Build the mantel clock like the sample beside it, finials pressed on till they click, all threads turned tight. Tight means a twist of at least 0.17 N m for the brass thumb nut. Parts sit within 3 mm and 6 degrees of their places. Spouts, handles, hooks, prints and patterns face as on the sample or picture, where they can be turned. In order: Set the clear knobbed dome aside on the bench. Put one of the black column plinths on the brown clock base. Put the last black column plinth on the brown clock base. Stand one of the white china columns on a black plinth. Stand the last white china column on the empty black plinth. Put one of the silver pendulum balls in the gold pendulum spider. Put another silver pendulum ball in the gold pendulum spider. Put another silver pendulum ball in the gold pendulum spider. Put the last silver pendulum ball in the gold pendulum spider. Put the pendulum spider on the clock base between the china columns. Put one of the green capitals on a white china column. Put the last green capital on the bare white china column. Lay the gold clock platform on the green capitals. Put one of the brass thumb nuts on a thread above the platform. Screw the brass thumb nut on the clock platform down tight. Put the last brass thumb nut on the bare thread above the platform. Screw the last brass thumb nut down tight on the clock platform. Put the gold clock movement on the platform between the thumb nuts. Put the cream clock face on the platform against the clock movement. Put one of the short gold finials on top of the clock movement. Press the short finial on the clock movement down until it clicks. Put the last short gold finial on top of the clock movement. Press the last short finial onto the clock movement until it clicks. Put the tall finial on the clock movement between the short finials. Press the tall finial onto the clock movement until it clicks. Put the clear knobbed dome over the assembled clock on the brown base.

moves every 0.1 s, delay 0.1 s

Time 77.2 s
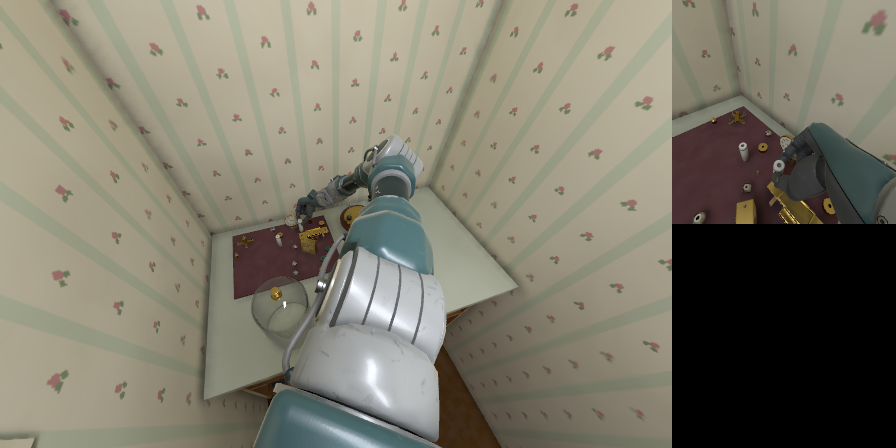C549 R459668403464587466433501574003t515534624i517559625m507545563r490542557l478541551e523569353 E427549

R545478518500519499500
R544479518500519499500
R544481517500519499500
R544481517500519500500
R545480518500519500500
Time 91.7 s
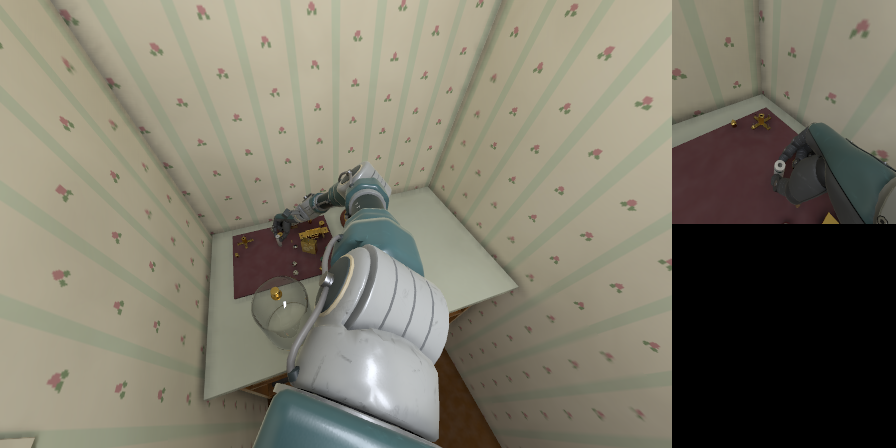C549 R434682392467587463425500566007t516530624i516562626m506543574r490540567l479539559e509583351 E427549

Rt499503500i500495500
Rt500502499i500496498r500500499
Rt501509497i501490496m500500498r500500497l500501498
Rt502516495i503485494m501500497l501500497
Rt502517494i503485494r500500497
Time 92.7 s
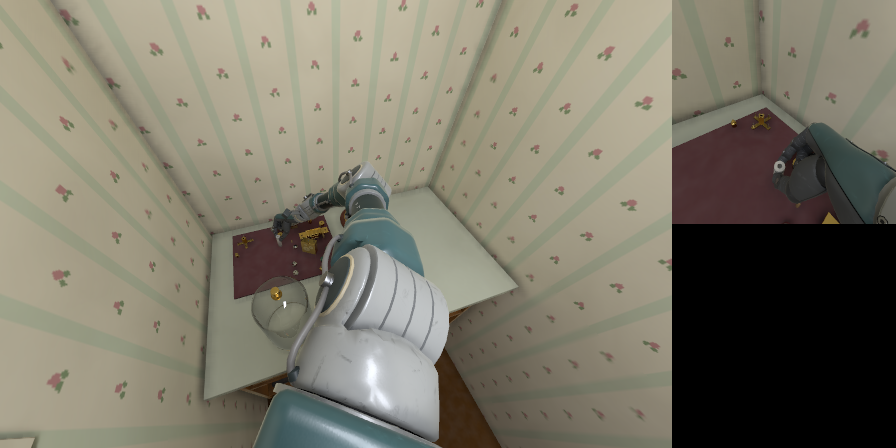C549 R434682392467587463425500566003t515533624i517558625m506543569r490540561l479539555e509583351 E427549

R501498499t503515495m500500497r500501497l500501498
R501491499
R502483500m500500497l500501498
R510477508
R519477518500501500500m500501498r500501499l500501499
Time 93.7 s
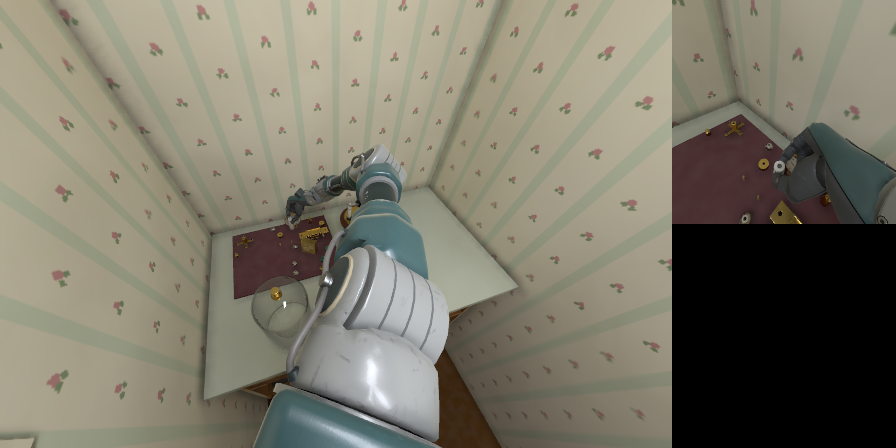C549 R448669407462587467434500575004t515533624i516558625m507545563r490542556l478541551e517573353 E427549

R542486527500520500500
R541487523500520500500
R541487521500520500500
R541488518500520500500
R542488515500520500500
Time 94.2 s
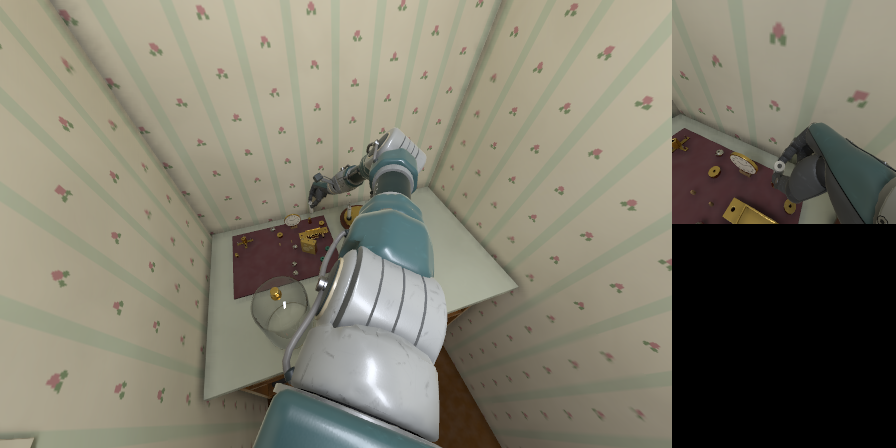C549 R469663423454587482464500593004t515533624i516558625m507545563r490542556l478542551e524565353 E427549

R543488512500520499500
R543488510499520499500
R544488508499520500500
R547488506500520500500
R550487503500520500500
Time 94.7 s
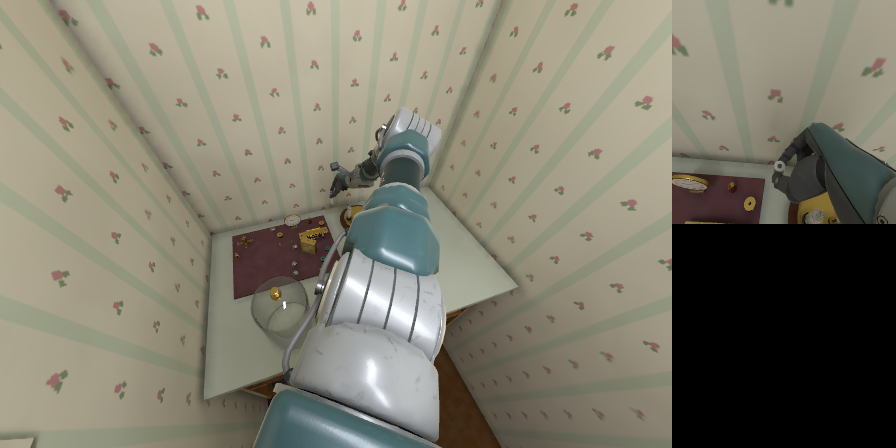C549 R490657431451587497498502600004t516533624i516558625m507545563r490542556l478542551e527554353 E427549

R552487501500520500500
R553487500500519500500
R554488498500517500500
R550488497500512500500
R544490497500507500500
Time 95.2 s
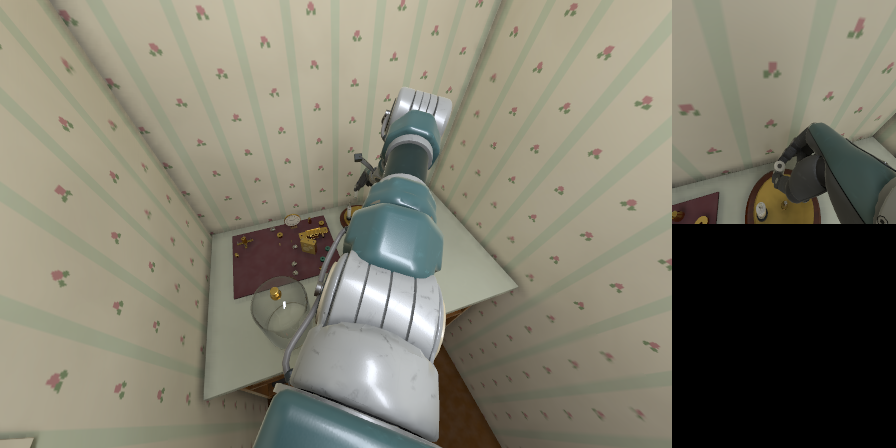C549 R517651434453587513531502595004t516533624i516558625m507545563r490542556l478542551e528545352 E427549

R533492497500503500500
R523495496
R511497497
hold
hold
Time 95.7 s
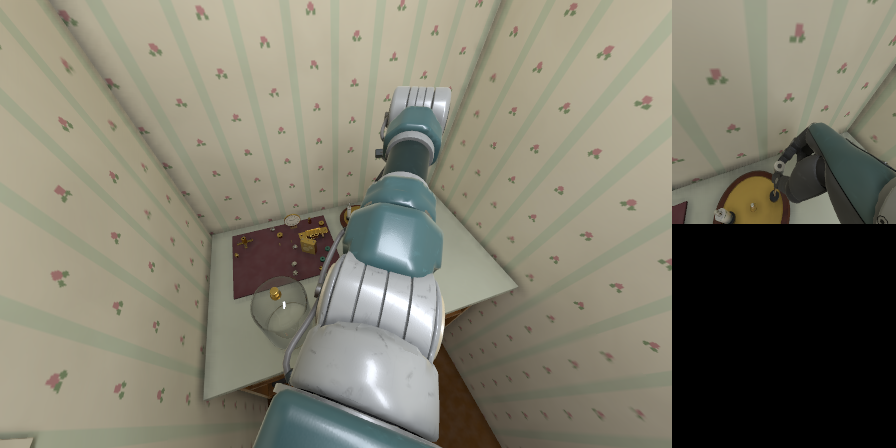C549 R533648434454587516537502593004t516533624i516558625m507545563r490542556l478542551e528543351 E427549

hold
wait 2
R498500497
R497500497
hold
hold
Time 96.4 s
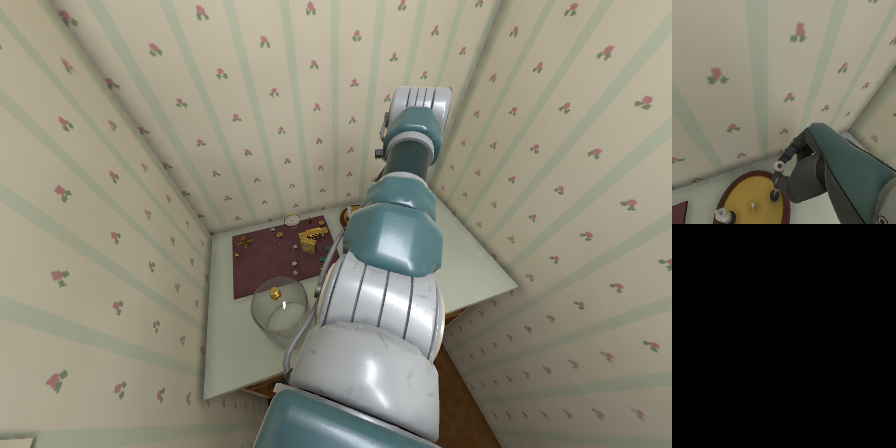C549 R532648434454587516537502593004t516533624i516558625m507545563r490542556l478542551e528543352 E427549

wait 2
R499501497
R499503496
R499504496
R499504497
R499504498
R499505498
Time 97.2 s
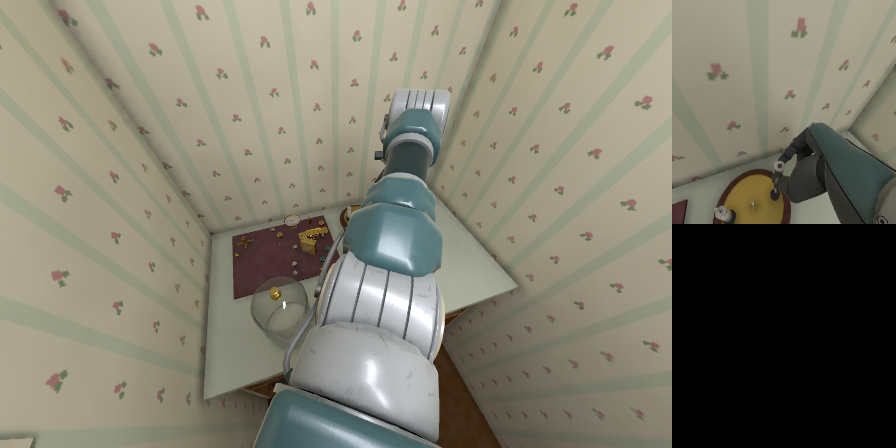C549 R532650433454587516537502593004t516533624i516558625m507545563r490542556l478542551e528545352 E427549

R499505498
R499505497
R499505497
R499505498
R499505498t503516495r500501500
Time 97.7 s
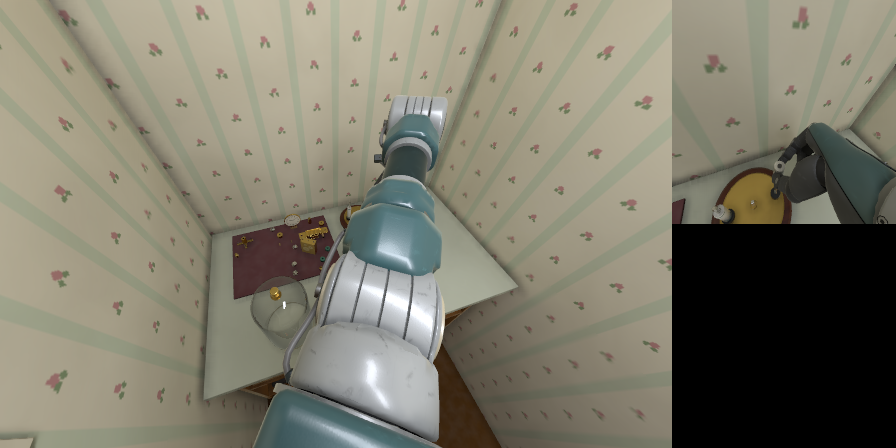C549 R532653433454587516537502593004t516533624i516558625m507545563r490542556l478542551e528547352 E427549

R499505498
hold
R499502497
hold
hold
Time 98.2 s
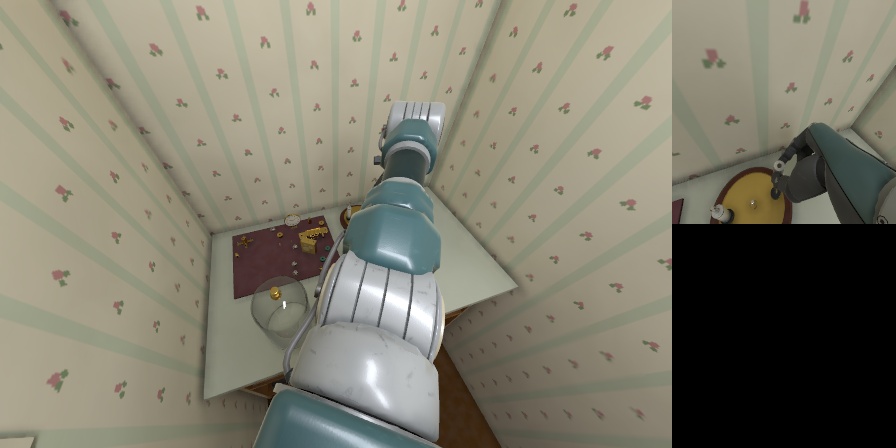C549 R532655434453587516537502593004t517533624i516558625m507545563r490543556l478542551e528549352 E427549

hold
R499504497
R499505497
R499505497
hold
hold
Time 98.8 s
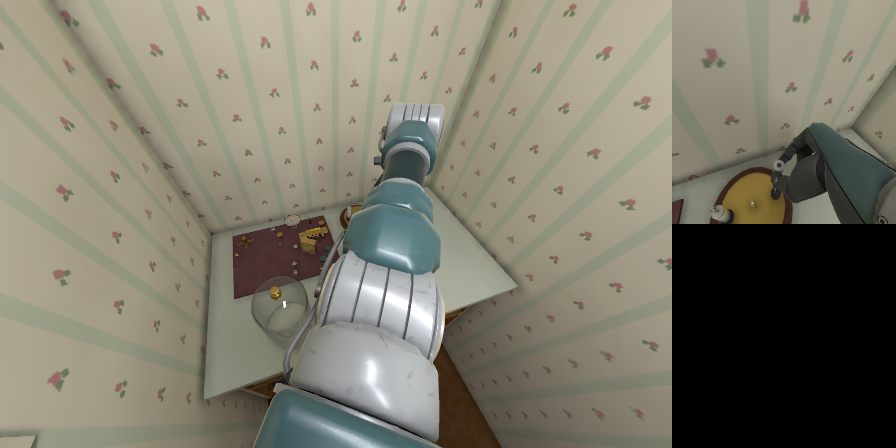C549 R532655434453587517537502593004t517533624i516558625m507545563r490543556l478542551e529550353 E427549

R499511497
R499519497
R499523498
R499523498
R499525497501501500500
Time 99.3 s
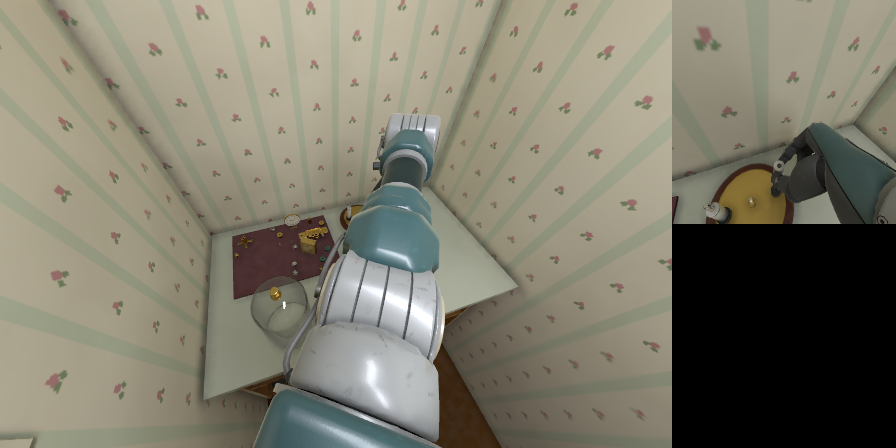C549 R532661434453587516537503593004t517533624i516558625m507545563r490543556l478542551e528556352 E427549

R499525497
R499522498
R499517498t500517495i502486495
R499512498
R499507498
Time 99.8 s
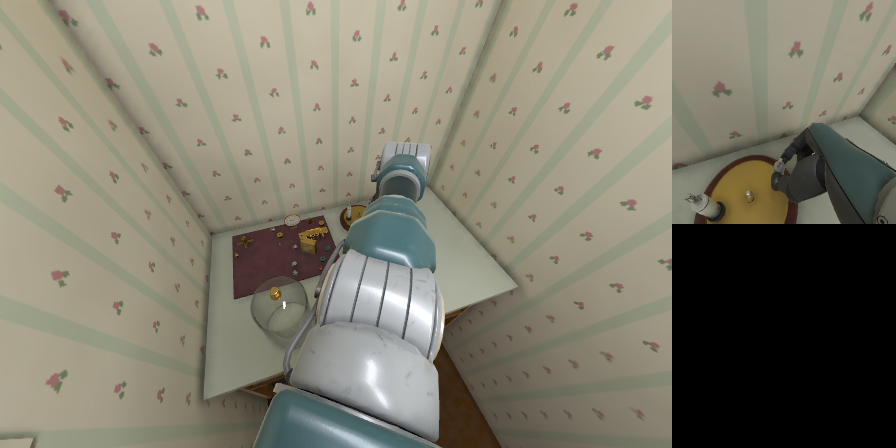C549 R532673433453587517537502593004t516532624i516558625m507545563r490543556l478542551e528569351 E427549

R499504498
hold
hold
R498504497
R498505497
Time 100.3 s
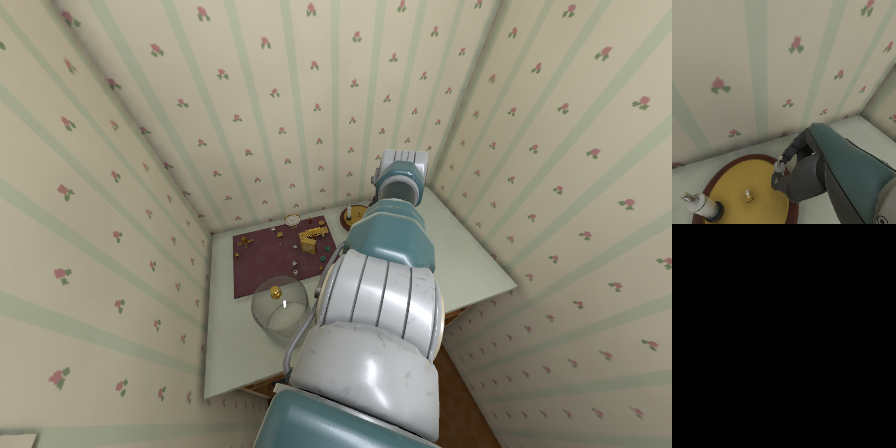C549 R533675435453587517537502593004t516532624i516557625m507545563r490543556l478542551e528572351 E427549

R498506498
hold
R499499498
hold
hold
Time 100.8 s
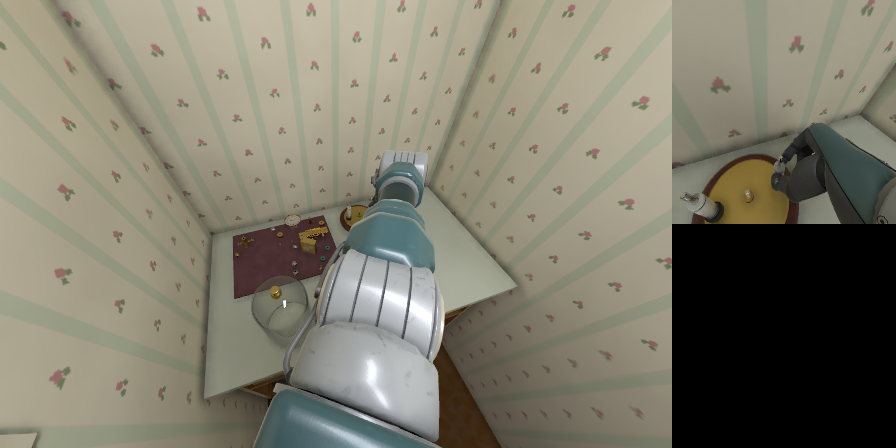C549 R533675435453587517537502593004t516532624i516557625m507545563r490543556l478542551e528572352 E427549

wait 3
R499499498
hold
hold
Rt502518494i502488496
Rt501511497i501493498
Rt500502500i500499500
Rt500499500i500501500
Rt500499500i500501500
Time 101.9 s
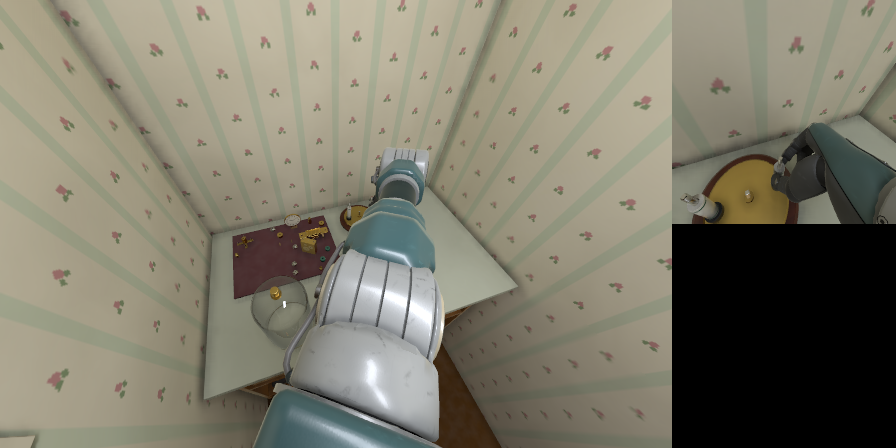C549 R533674434453587517537502593006t516530625i516557625m507545563r490543556l478542551e528571351 E427549

Rt500499500i500502500
Rt500498500i500503500
Rt500497499i499506500m500499503r500499502l500499502
Ri499506500r500497504l500499503
Rt499499499i499505500m500499507r500498506l501498505
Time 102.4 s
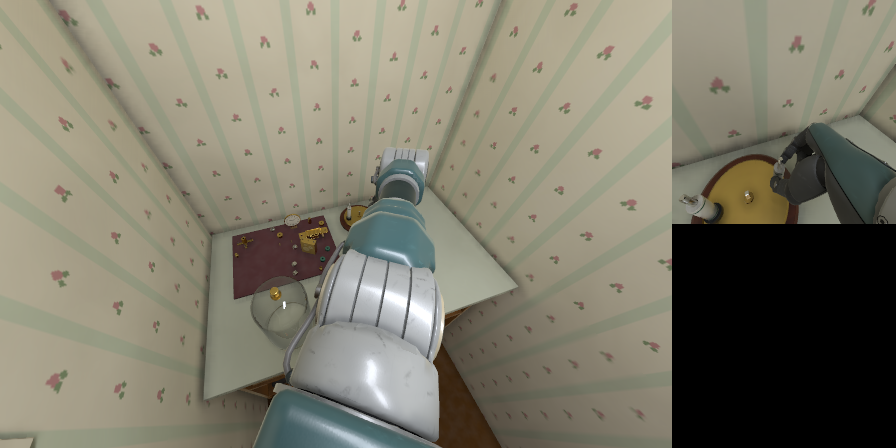C549 R532675434454587517537502593012t515527624i516562625m507545564r490542557l478541552e528571351 E427549

Rt500501500m500500505r500499503l501499503
Rm500500504r500500502l500500502
Rm500500502r500500502l500500502
Rm500500502
Rm499500502r500500502
Rm499500502r500500502l500500501
Rm500500502r500500502
Rm500500502r500500502l501500501
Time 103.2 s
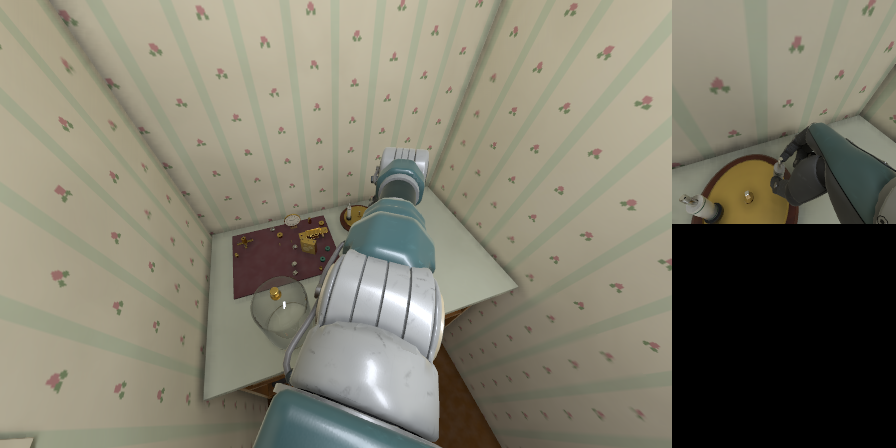C549 R532675434454587517537502593013t515527624i515566625m506544573r490540565l478540558e528571351 E427549

R499498496
hold
R499498496l500499501
hold
hold
R499491496t500498500i500503500
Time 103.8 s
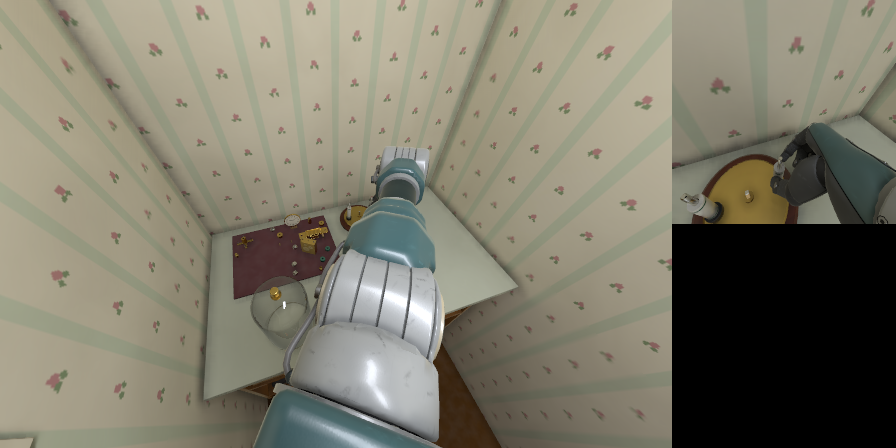C549 R532674434454587517537502593013t515527624i515566625m506544574r490540566l478539559e528571351 E427549

R498482496t500492500i500508500
R498469496t500487500i500513500
R495463495
R481464490500498499500
R463472484498497498500
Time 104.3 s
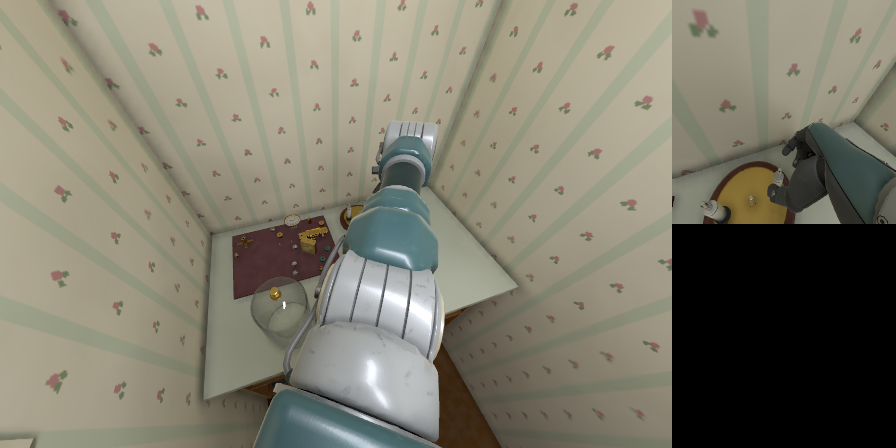C549 R531662433454587517537501593031t515515624i515579625m506544574r490540566l478539560e528558352 E427549

R451479482496492495500
R449483484493488492500
R454487485492486491500
R460489486492487491500e508491496
R467491488493488491500e516500494
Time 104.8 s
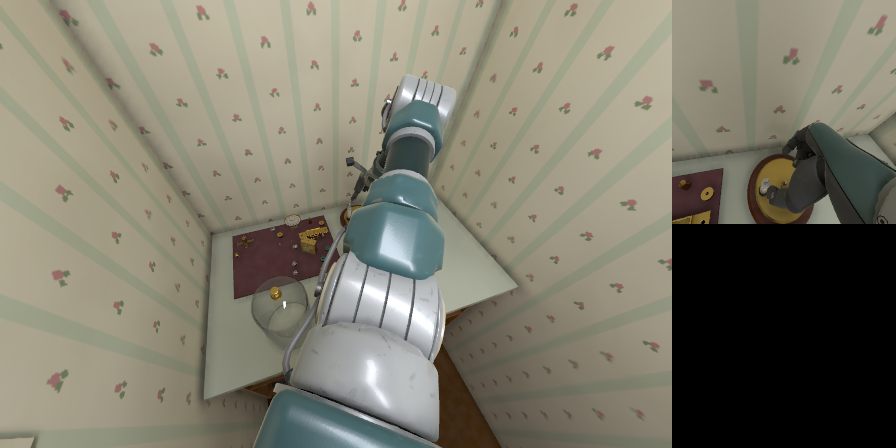C549 R510653426462593502522507597033t515514624i515580625m506544574r490540566l478539560e528541351 E427549

R471492488494489492500e516505495
R472493487495490492500e508505498
R467493485495488491500e501504500
R462490486496486489500e495504503
R459490485498484488500
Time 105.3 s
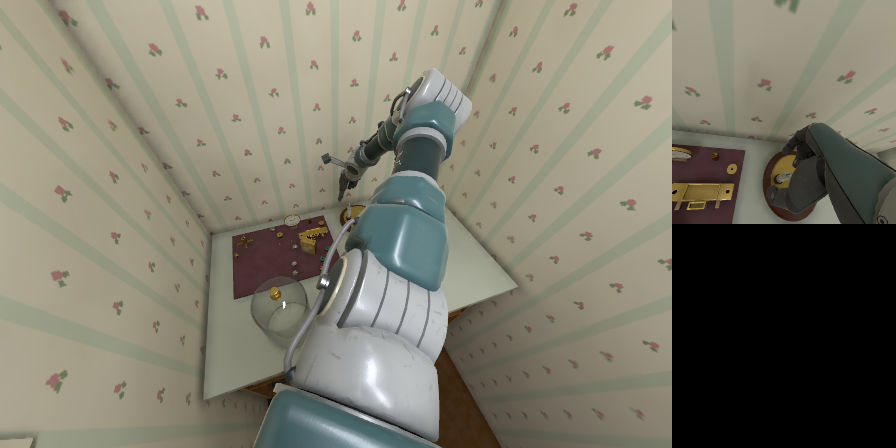C549 R495649422479597487504514599033t515514624i515580625m506544574r490540566l478539560e532540350 E427549

R459491485500484489500
R460491485503484490500
R462491485504483491500
R463491484506483492500
R463490485506483493500
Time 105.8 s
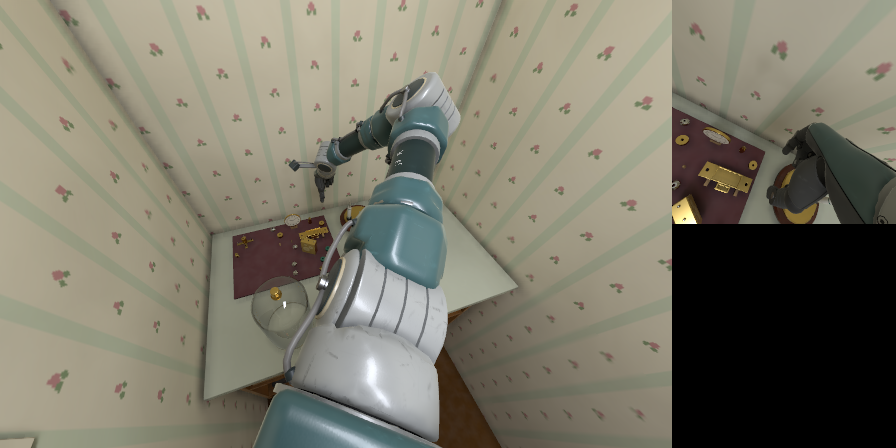C549 R476644415501599487478513597033t515514624i515580625m506544574r490540566l478539560e530542351 E427549

R462491484507483493500
R462491484508482494500
R461491483508482495500
R460491483508483495500
R456490482508483495500
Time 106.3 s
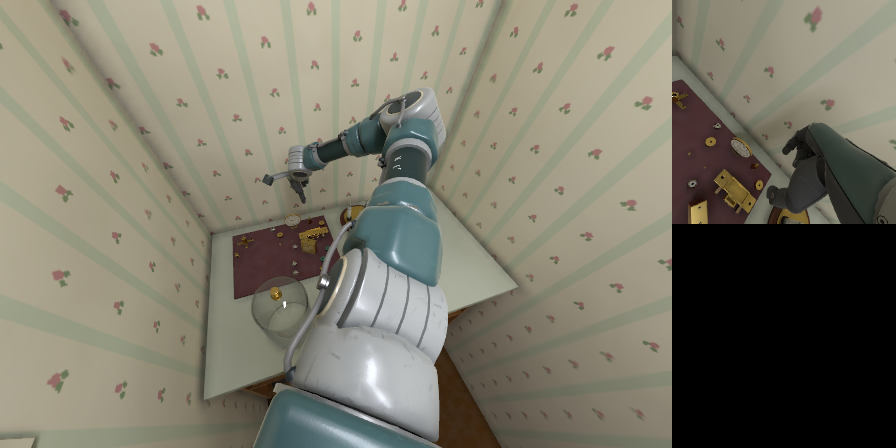C549 R456640408514599503451504587033t515514624i515580625m506544574r490540566l478539560e528547352 E427549

R453489481508483495500
R453489481506487496500
R456490482504492497500
R466492486502496498500
R476495490
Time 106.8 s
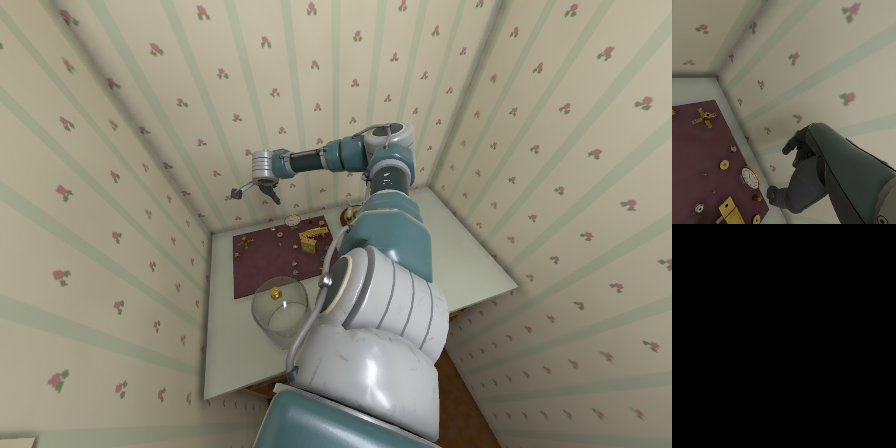C549 R434634401519597517433500574033t515514624i515580625m506544574r490540566l478539560e521562354 E427549

R488497494
hold
hold
hold
hold
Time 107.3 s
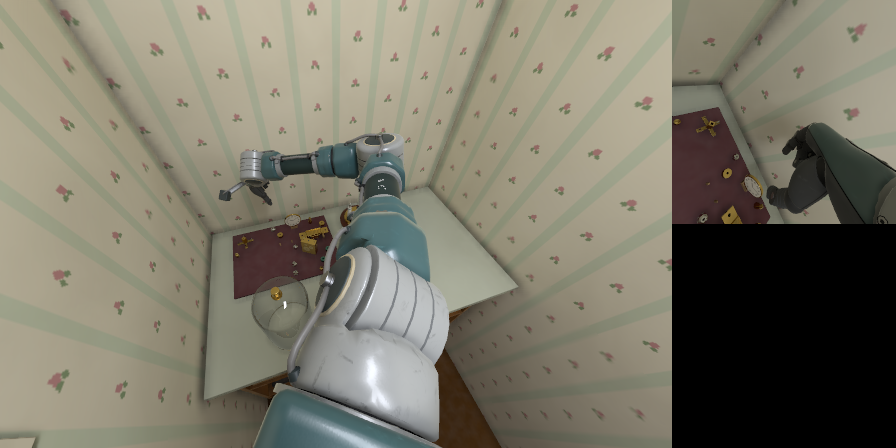C549 R429633399519597517433500574033t515514624i515580625m506544574r490540566l478539560e517567354 E427549

R501499499
R502500500
hold
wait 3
Rt500497501i501504501m500500505
Rt500489501i503513501m499506525
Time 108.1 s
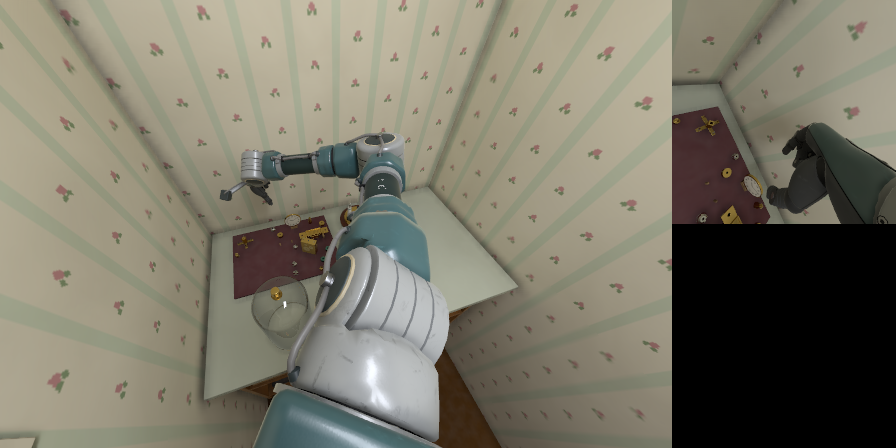C549 R429634399519597517433500574033t515514624i515580625m506544574r490540566l478539560e517567354 E427549

Rt500480500i505520500m499531545
Rt500478498i506518499m500557543
Ri503510499m501556525
Ri504507498m501532505
Rm501513499
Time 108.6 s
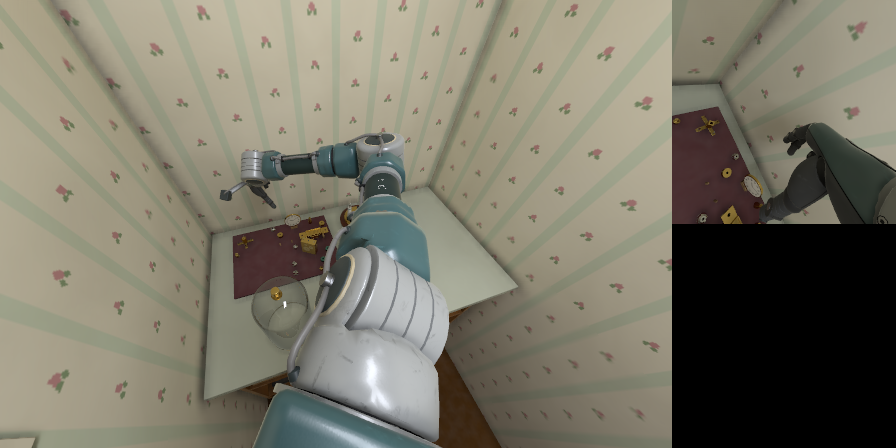C549 R429634399519597517433500574092t515490624i521602625m506594626r490540566l478539560e517567354 E427549

hold
Rm500503500
Re498496501
hold
R501499499e499493501
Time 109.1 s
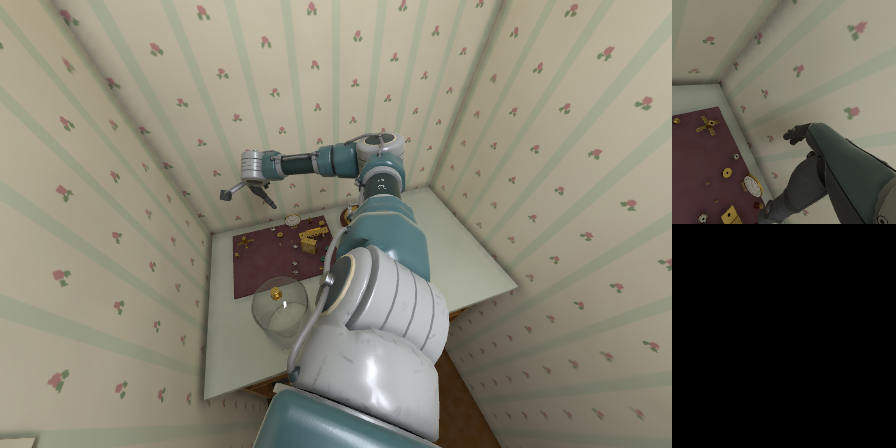C549 R429634399520597517432500574096t515488623i524606624m506607625r490540566l478539560e517566354 E427549

Re499493501
R502499499e497491502
Re499493501
hold
R502500498499501500500e499495501
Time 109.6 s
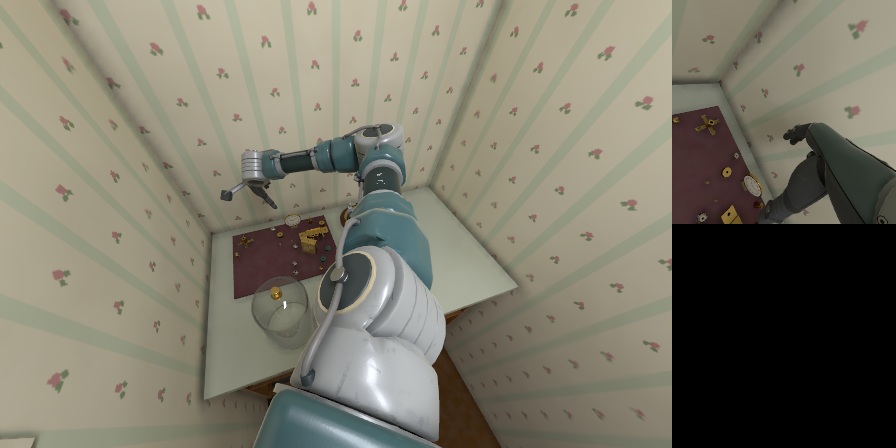C549 R429633399519596518432500574096t515488623i524606624m506607625r490540566l478539560e516562355 E427549

Re496493502
R501499499
R501500498e498495501
Re498494501
hold
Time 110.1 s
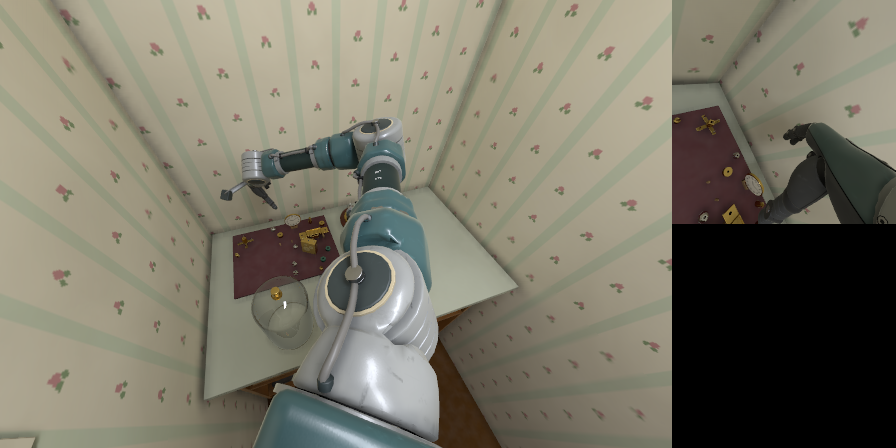C549 R429634399520597517433501574096t515488623i524606624m506607625r490540566l478539560e515560355 E427549

R501500498
R501501497
hold
hold
hold
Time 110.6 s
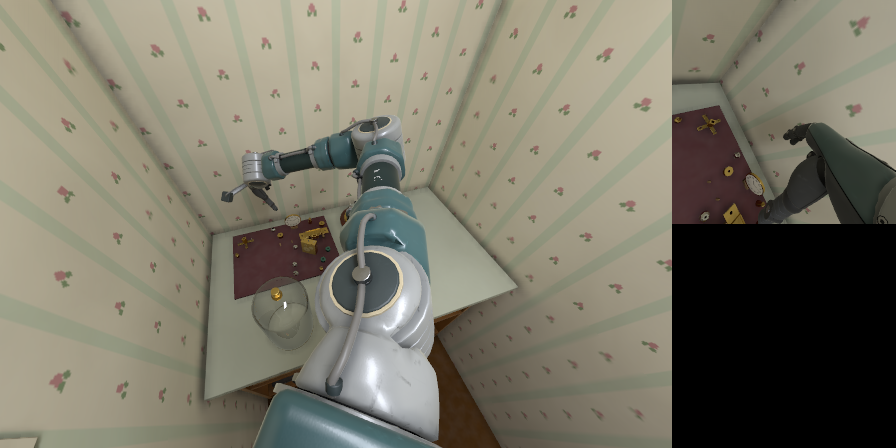C549 R429635399519597517433500574096t515488623i524606624m506607625r490540566l478539560e515559355 E427549

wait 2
R501502498
R501508498e499509500
R501516499e500517500
R500523499e499523500
R500525499e498524500
R501525498e499523500
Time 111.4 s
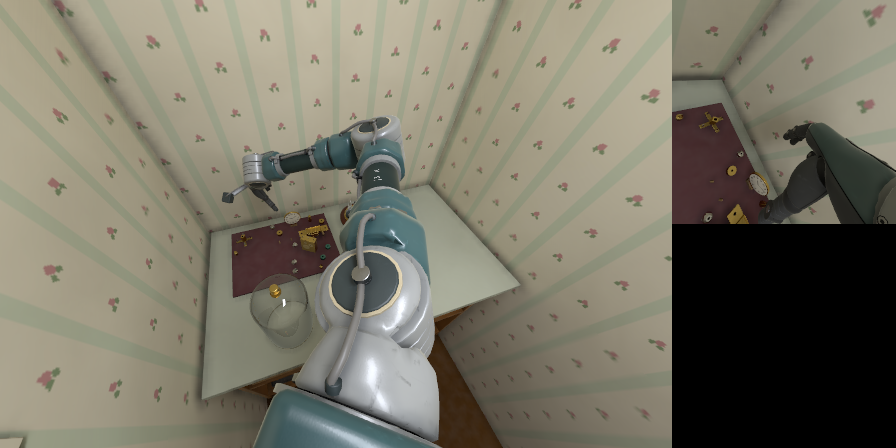C549 R429636399520597517433500574096t515488623i524606624m506607625r490540566l478539560e515559356 E427549

R501521498e500522500
R500520498e500522500
R500521498e499523500
R501521498e500523500
R501520499e500522500
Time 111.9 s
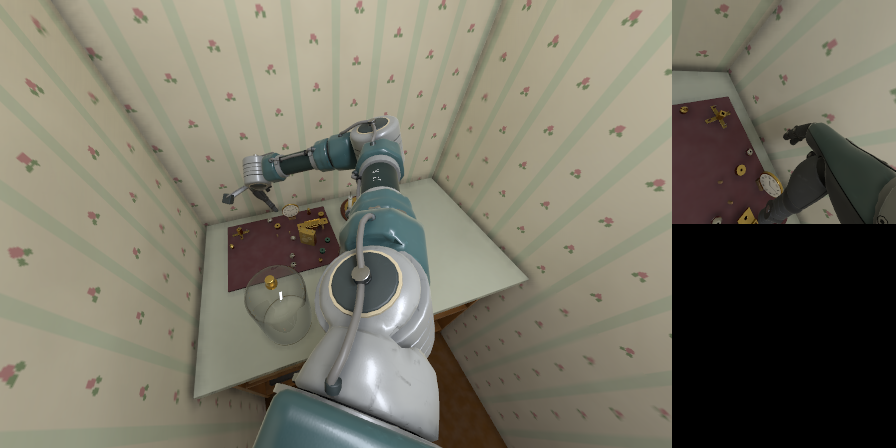C549 R429637399519597517433500574096t515488623i524606624m506607625r490540566l478539560e514560356 E427549

R501515499e501521500
Re501513500
R501501498
hold
hold
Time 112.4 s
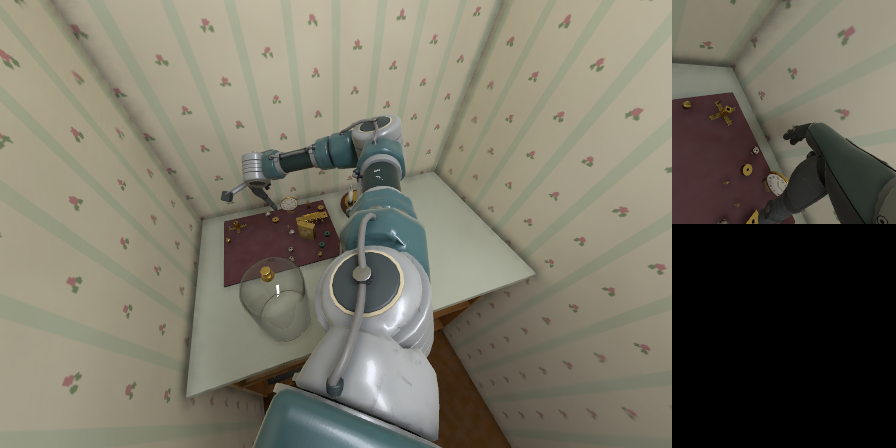C549 R429634399519597517433500574096t515488623i524606624m506607625r490540566l478539560e515559355 E427549

hold
hold
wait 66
R498502502500501501500t500504501i500497501m500498500
R496505505500502501500t500511501i500488501m500492500
R496506505499503500500t500516501i500483501m500487500
